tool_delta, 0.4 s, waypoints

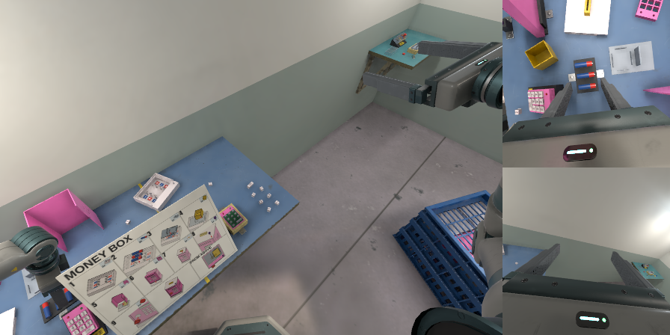R 306 233 471, -32 29 90, 87 -28 40, 128. L -597 797 149, -26 94 -23, -67 0 74, 71. Base. Camera 854, 0 77 63, 100 0 0

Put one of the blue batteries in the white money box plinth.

R500500500500500500500 L497500501 B500500500
